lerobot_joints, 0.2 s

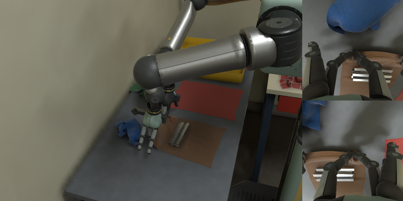R joints 81 4 -122 82 -55 -11 -100, 494 -1 43, 10 1 -99, -2 -100 -1, 0, tips 0 -10 145, 23 88 140, 0 7 147, -23 88 141. L joints 82 26 -123 93 -51 -15 -118, 503 148 42, 10 -1 -99, -6 -100 0, 0, tips 0 10 145, 23 -89 140, 0 -6 147, -23 -95 136. Torso joints 870. Base. Camera 96 1051 998, 32 -72 -61, -93 -35 -7
{"right_j1.pos": 80.7, "right_j2.pos": 4.0, "right_j3.pos": -122.2, "right_j4.pos": 82.0, "right_j5.pos": -54.5, "right_j6.pos": -10.8, "right_j7.pos": -99.9, "right_grip.pos": 0, "right_thumb_x.pos": 0.0, "right_thumb_y.pos": -9.6, "right_thumb_z.pos": 145.5, "right_index_x.pos": 23.0, "right_index_y.pos": 88.3, "right_index_z.pos": 140.3, "right_middle_x.pos": 0.0, "right_middle_y.pos": 7.2, "right_middle_z.pos": 146.9, "right_ring_x.pos": -23.0, "right_ring_y.pos": 87.9, "right_ring_z.pos": 140.7, "left_j1.pos": 81.5, "left_j2.pos": 25.7, "left_j3.pos": -122.6, "left_j4.pos": 92.6, "left_j5.pos": -51.2, "left_j6.pos": -14.5, "left_j7.pos": -118.1, "left_grip.pos": 0, "left_thumb_x.pos": 0.0, "left_thumb_y.pos": 9.6, "left_thumb_z.pos": 144.9, "left_index_x.pos": 23.0, "left_index_y.pos": -89.4, "left_index_z.pos": 139.7, "left_middle_x.pos": 0.0, "left_middle_y.pos": -6.4, "left_middle_z.pos": 147.0, "left_ring_x.pos": -23.0, "left_ring_y.pos": -94.7, "left_ring_z.pos": 135.9, "t1.pos": 870.4, "forward.pos": 0.0, "left.pos": 0.0, "turn_left.pos": 0.0}

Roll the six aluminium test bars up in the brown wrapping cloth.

{"right_j1.pos": 81.9, "right_j2.pos": 5.2, "right_j3.pos": -122.0, "right_j4.pos": 90.1, "right_j5.pos": -55.7, "right_j6.pos": -18.7, "right_j7.pos": -93.9, "right_grip.pos": 0, "right_thumb_x.pos": 0.0, "right_thumb_y.pos": 13.0, "right_thumb_z.pos": 132.8, "right_index_x.pos": 23.0, "right_index_y.pos": 86.2, "right_index_z.pos": 141.4, "right_middle_x.pos": 0.0, "right_middle_y.pos": -25.3, "right_middle_z.pos": 126.1, "right_ring_x.pos": -23.0, "right_ring_y.pos": 86.9, "right_ring_z.pos": 140.9, "left_j1.pos": 82.6, "left_j2.pos": 28.3, "left_j3.pos": -123.2, "left_j4.pos": 100.7, "left_j5.pos": -50.7, "left_j6.pos": -22.5, "left_j7.pos": -114.5, "left_grip.pos": 0, "left_thumb_x.pos": 0.0, "left_thumb_y.pos": -10.5, "left_thumb_z.pos": 134.0, "left_index_x.pos": 23.0, "left_index_y.pos": -90.4, "left_index_z.pos": 139.0, "left_middle_x.pos": 0.0, "left_middle_y.pos": 25.9, "left_middle_z.pos": 127.2, "left_ring_x.pos": -23.0, "left_ring_y.pos": -88.7, "left_ring_z.pos": 140.1, "t1.pos": 870.6, "forward.pos": -0.3, "left.pos": 0.1, "turn_left.pos": 0.0}
